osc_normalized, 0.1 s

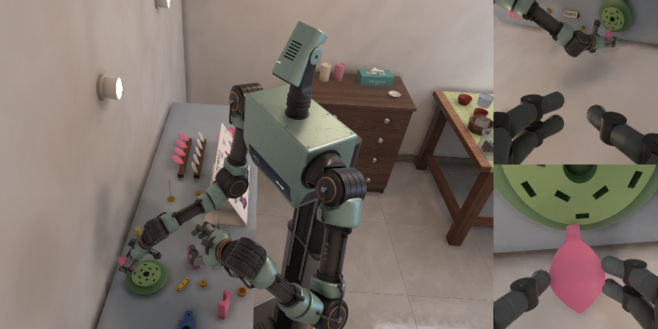R 547 -269 887, 47 -31 -83, 56 83 0, 45, tips 0 -32 145, 12 31 146, -12 31 146. L 416 108 1336, 15 -82 -55, 70 49 -52, 20, tips 0 19 145, 12 -18 147, -12 -18 146. Base. Camera 687 770 2192, -41 -65 -64, -87 49 5

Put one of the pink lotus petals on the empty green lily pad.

[0.002, 0.011, 0.001, -0.007, -0.005, 0.000, 0.51, 0.000, 0.000, 0.000, 0.000, 0.000, 0.000, 0.000, 0.000, 0.000, 0.000, 0.000, 0.000, 0.000, 0.000, 0.000, 0.68, 0.000, 0.000, 0.000, 0.000, 0.000, 0.000, 0.000, 0.000, 0.000, 0.000, 0.000, 0.000]
